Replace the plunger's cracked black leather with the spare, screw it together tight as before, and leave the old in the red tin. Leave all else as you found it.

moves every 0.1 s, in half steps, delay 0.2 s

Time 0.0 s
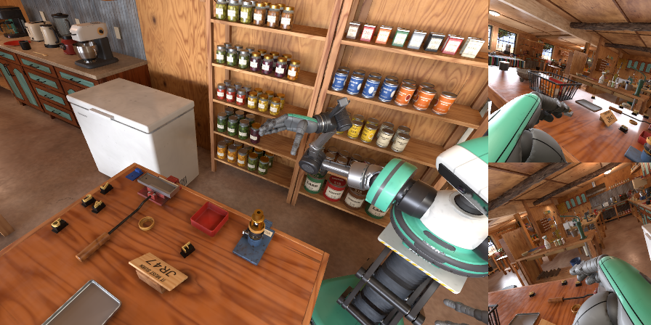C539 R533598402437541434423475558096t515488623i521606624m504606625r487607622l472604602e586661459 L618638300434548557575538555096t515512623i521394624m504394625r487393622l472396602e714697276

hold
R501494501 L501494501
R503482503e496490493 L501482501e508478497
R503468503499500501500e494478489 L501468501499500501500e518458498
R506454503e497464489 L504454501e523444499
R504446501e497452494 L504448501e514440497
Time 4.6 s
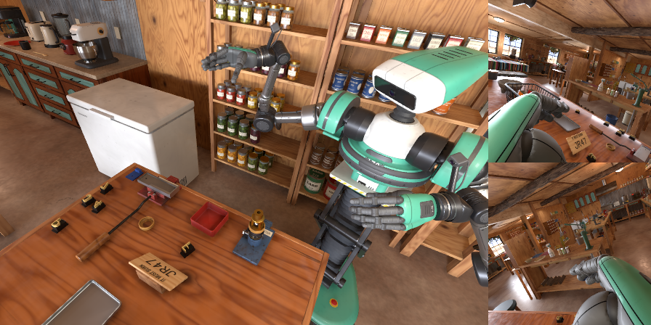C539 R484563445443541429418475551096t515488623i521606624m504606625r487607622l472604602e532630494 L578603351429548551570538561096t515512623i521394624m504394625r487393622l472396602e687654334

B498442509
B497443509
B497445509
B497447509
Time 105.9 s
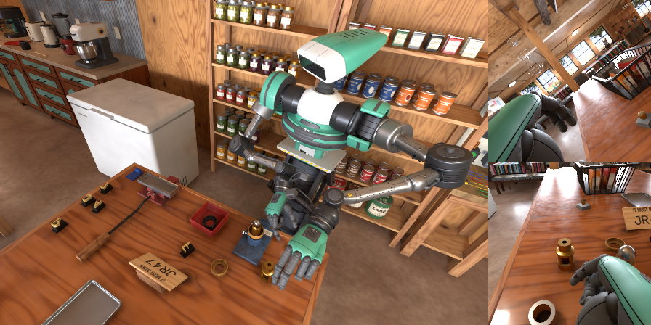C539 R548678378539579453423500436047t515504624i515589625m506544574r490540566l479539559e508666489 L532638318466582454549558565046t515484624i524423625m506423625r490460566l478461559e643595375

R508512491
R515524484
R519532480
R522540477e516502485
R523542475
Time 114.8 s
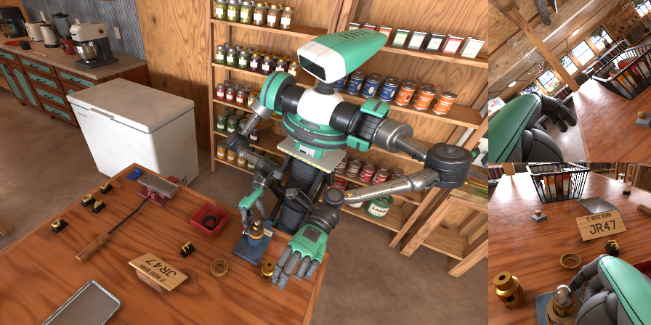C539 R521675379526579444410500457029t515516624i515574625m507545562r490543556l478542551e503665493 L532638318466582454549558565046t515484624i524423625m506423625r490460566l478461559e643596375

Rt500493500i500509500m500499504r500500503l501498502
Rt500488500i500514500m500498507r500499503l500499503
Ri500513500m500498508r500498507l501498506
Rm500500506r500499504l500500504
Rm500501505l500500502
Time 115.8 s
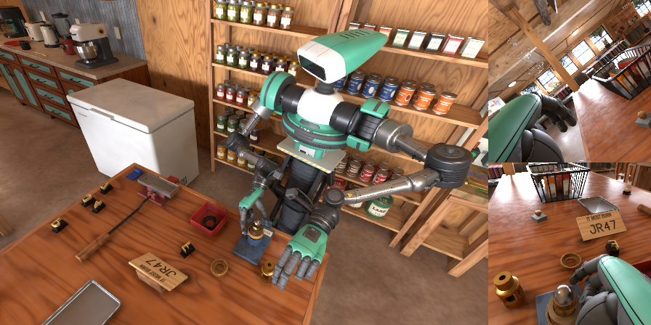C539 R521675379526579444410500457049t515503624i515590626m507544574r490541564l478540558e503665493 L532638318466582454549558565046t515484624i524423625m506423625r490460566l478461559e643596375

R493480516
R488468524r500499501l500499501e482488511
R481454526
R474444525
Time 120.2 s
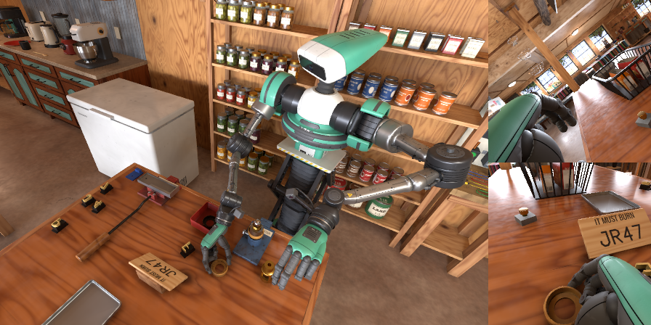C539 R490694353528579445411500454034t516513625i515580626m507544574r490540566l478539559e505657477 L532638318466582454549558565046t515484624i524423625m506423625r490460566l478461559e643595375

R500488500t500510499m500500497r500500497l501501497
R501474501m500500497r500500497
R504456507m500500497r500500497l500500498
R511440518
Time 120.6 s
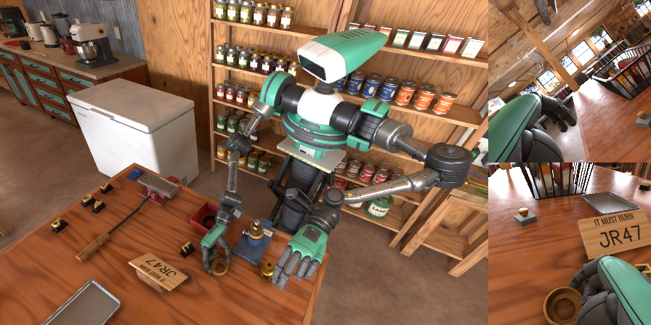C539 R490693353528579445411500454033t516513624i515578626m507544569r490540561l479540555e504657477 L532638318466582454549558565046t515484624i524423625m506423625r490460566l478461559e643595375

R521428533m500500497r500501497l500500498
R531420551
R540414565500502500500m500500497l500501498e475506542
R546412573
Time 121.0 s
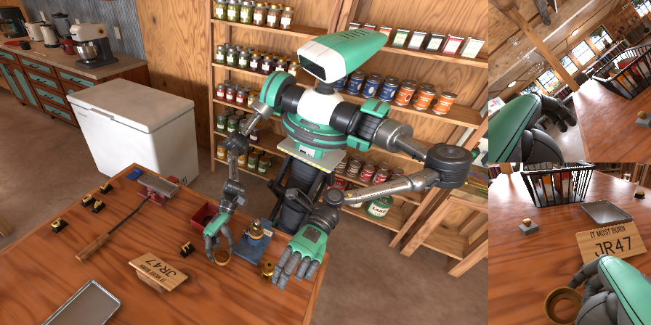C539 R492683357528579445411500454033t516513624i515578626m507544566r490540559l479540553e501657480 L532638318465582454549558565046t515484624i524423625m506423625r490460566l478461559e643595375

R549414576m500501498r499501499l500501499
R549422579501500499500
R549438579
R549462579501502499500r500502499l500501499e490508537
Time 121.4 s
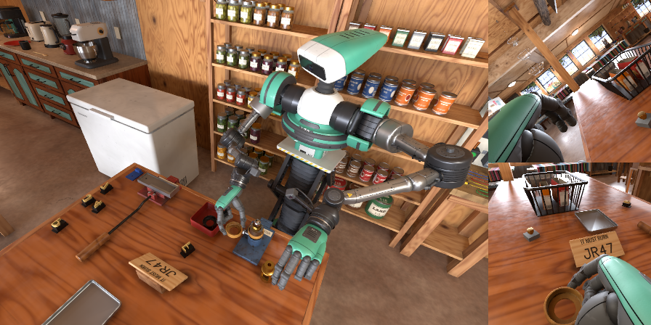C539 R502664373527579444411499455033t516513624i515578626m507545563r490541557l478541551e497658488 L532638318465582454549558565046t515484624i524423625m506423625r490460566l478461559e643595375

R546488576
R539506564
R528512546501500499500
R516510526
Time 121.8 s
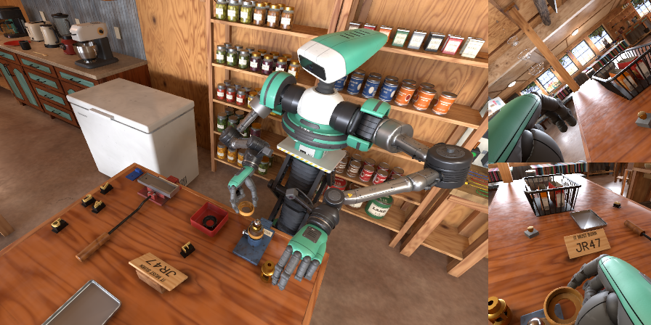C539 R512657388526579444410499457033t516513624i515578626m507545563r490543556l478542551e495660496 L532638318465582454549558565046t515484624i524423625m506423625r490460566l478461559e643595375

hold
R501502501
hold
hold
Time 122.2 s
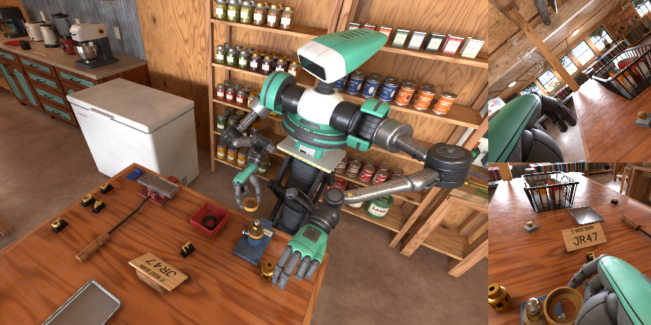C539 R515659393527579444410500457033t516513624i515578626m507545563r490543556l478542550e496662501 L532638318466582454549558565046t515484624i524423625m506423625r490460566l478461559e643595375

R503498494
R508498486
R515500473
R519500463
R521500454
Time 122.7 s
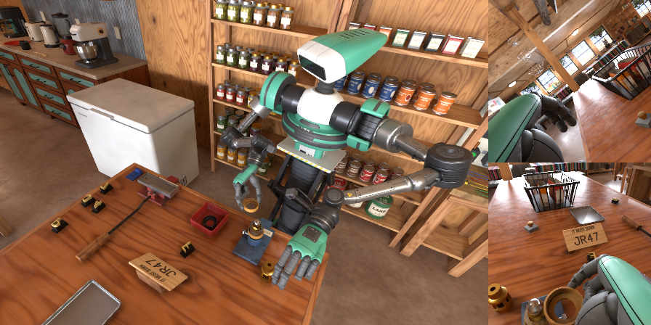C539 R515659392527579445410500457033t516513624i515578626m507545563r490543556l478542550e496662499 L532638318466582454549558565046t515484624i524423625m506423625r490460566l478461559e643595375

R521502454
R519508463e512494467
R513514474
R507518487
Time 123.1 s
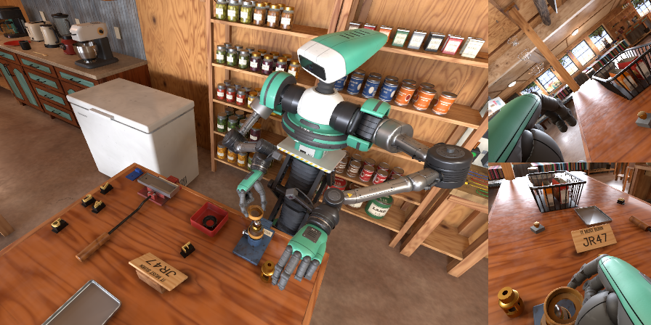C539 R519659383527579445410500457033t516513624i515578626m507545563r490543556l478542550e500662491 L532638318466582454549558565046t515484624i524423625m506423625r490460566l478461559e643595375

R501522496
R500524500
R499524501
R500522503
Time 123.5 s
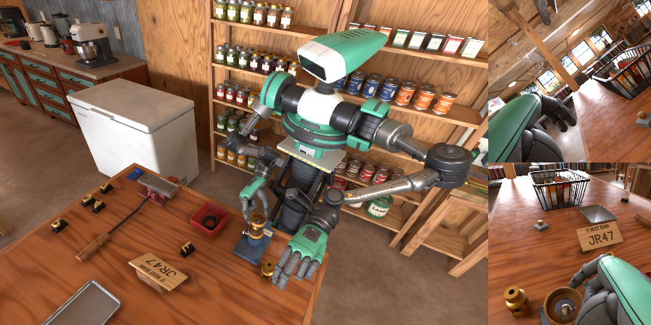C539 R521663379527579445410500457033t516513624i515578626m507545563r490543556l478542550e501662489 L532638318466582454549558565046t515484624i524423625m506423625r490460566l478461559e643595375

R499520501
R500514500
R500510500
hold
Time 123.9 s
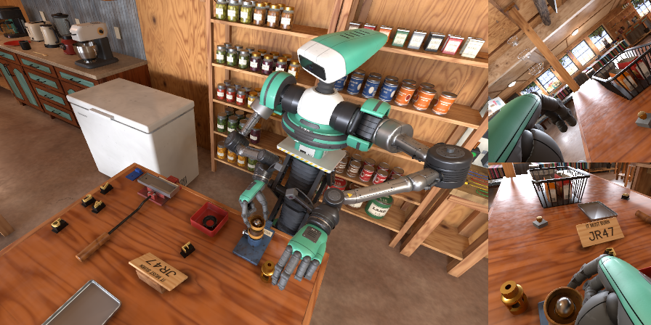C539 R521667380527579445410500457033t516513624i515578626m507545563r490543556l478542550e502664491 L532638318466582454549558565046t515484624i524423625m506423625r490460566l478461559e643595375

hold
hold
R500502500
R500506500
R501510501
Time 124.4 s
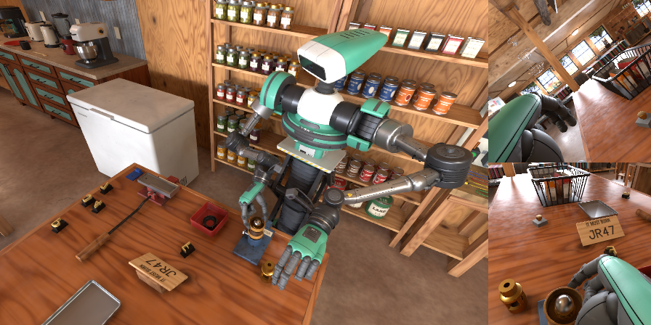C539 R521669380527579445410500457033t516513624i515578626m507545563r490543556l478542550e502664491 L532638318466582454549558565046t515484624i524423625m506423625r490460566l478461559e643595375

R501512501
R500510500
R500506500t501509500i500491499
R500502500
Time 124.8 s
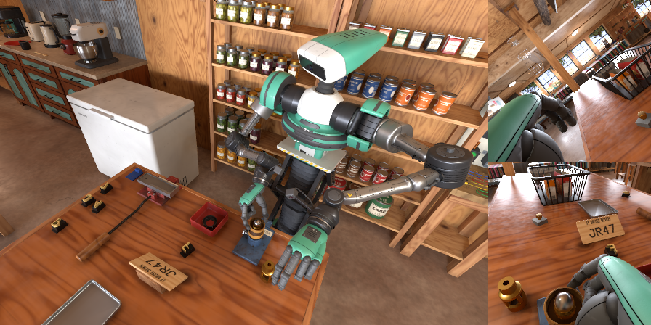C539 R521671380527579445410500457033t516513624i515578626m507545563r490543556l478542550e502664492 L532638318466582454549558565046t515484624i524423625m506423625r490460566l478461559e643595375

hold
hold
Rt500505500i500495500 L499506510506498497500
Rt499500500i501500500 L498516523513494495500
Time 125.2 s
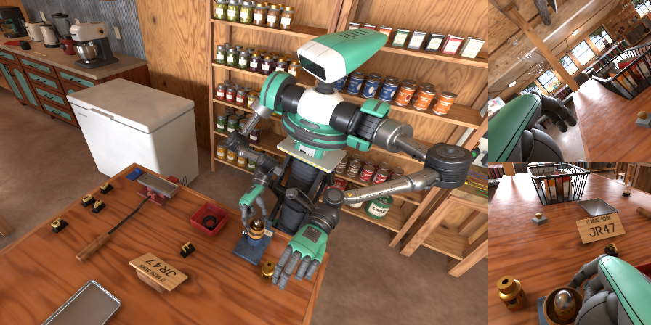C539 R521672380527579445410500457034t516513625i515578626m507545563r490543556l478542550e502665492 L532638318466582454549558565046t515484624i524423625m506423625r490460566l478461559e643595375

Rt500499500i500501500 L496530543524488489500
R499500501t500499500i500502500 L493544560533482482500
R497494506t500498500i500502500 L493556575542478476500
R493486510t500497500i500503500 L491564582546476474500e442484498
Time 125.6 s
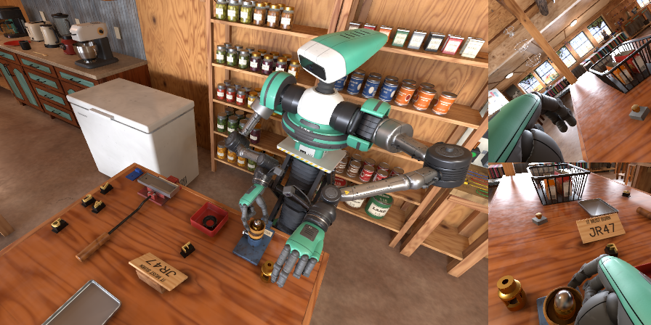C539 R521672380527579445410500457036t516511625i515580626m507545563r490543556l478542550e502665492 L532642323470586459548550572046t515484624i524423625m506423625r490460566l478461559e641594374

R491472519t500493500i500508500m500499504r500498504l500499503 L493568581544476476500e438488499
R485460527t499494500i500509500m500499506r500499503e479488511 L494568571540478477500e441498499
R476450532500502500500i500506500m500500506r500498507l501498506 L497566552532484483500e455508499
R463448531500506500500m500500506l501499503 L497558535521490489500
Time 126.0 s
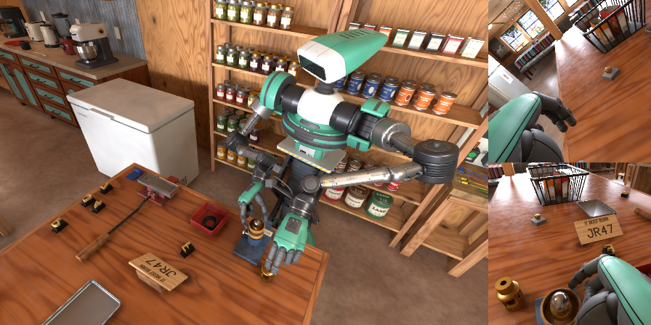C539 R520669382527579445410500457042t516507625i515584626m507545564r490542557l478541551e501664493 L532655339490598484541519589046t515484624i524423625m506423625r490460566l478461559e630591374

R446454526500510500500m500500505r500500504 L501546517511496494500
R427458519500516500500m500499504r500500502l500500502 L500528506
R407464512500520500500r500500502 L500514500
R396470509500524500500e475478506
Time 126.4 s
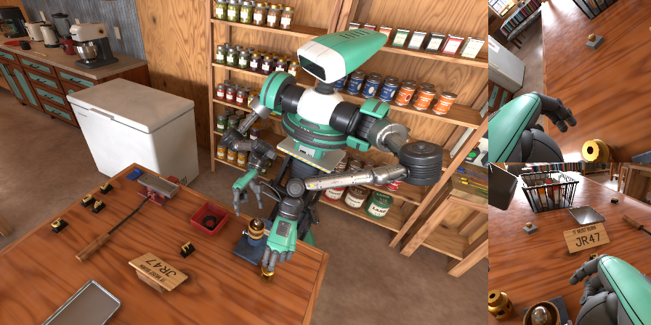C539 R514661387525579444409500459049t515503625i515590626m507544571r490541563l478540556e496662496 L532666348500600499534501594046t515484624i524423625m506423625r490460566l478461559e623594374

R388472505499526501500r500500501l500500502e475476506
R388472505499526501500e477476501
R388472505500526500500l501500501e480476498
R393472506500526500500e481476494
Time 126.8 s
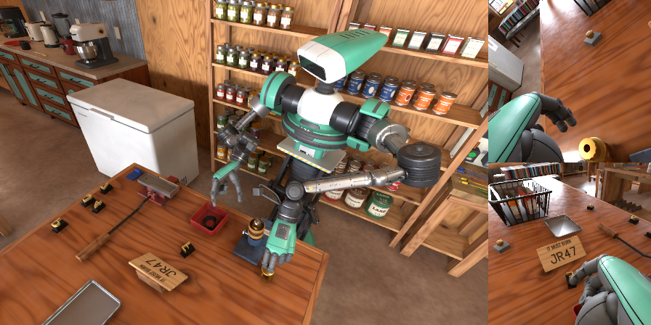C539 R492653390516579440403500475048t515503625i515590626m507543574r490541565l478540558e492658498 L532669348500600500534500594046t515484624i524423625m506423625r490460566l478461559e622595373

R400472505499524501500
R412478503499522501500
R435484502500516500500
R459488503500510500500
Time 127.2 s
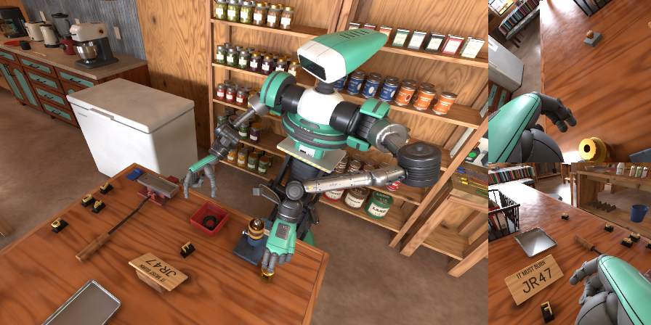C539 R472648391506578438400500490048t515503625i515590626m507543574r490541566l479540559e488653497 L532668348500600500534500594046t515484624i524423625m506423625r490460566l478461559e622595374

R482494502500506500500
hold
hold
L501508501
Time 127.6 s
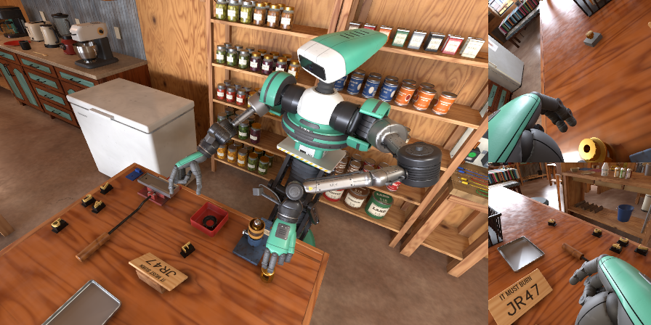C539 R460645391500578438400500500048t515503625i515590626m507543574r490541566l479540559e487651495 L532669348500600500534500594046t515484624i524423625m506423625r490460566l478461559e622595374

R500500500 L500518500
L500534500
L499542501
L501544501
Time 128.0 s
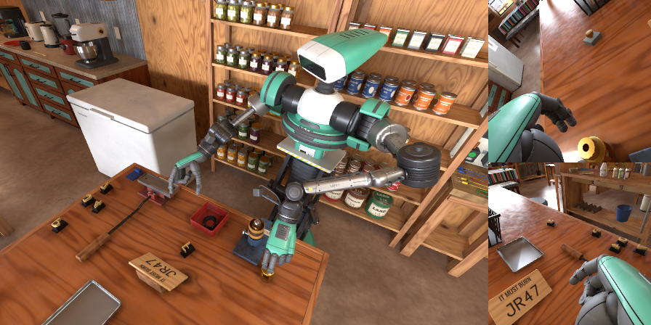C539 R460645391500578438400500501048t515503625i515590626m507543574r490541566l479540559e487651495 L532670348500600500534500594046t515484624i524423625m506423625r490460566l478461559e622595373

L500540500
L500528500
L501516501e493502499
L500504500
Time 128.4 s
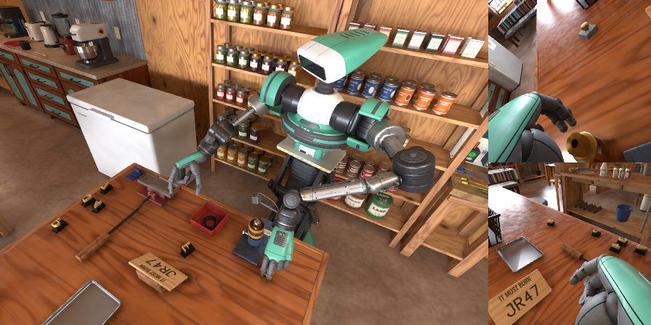C539 R460645391500578438400500501048t515503625i515590626m507543574r490541566l479540559e487651495 L532678348500600500534500594046t515484624i524423625m506423625r490460566l478461559e621599373

hold
hold
L501500501
hold
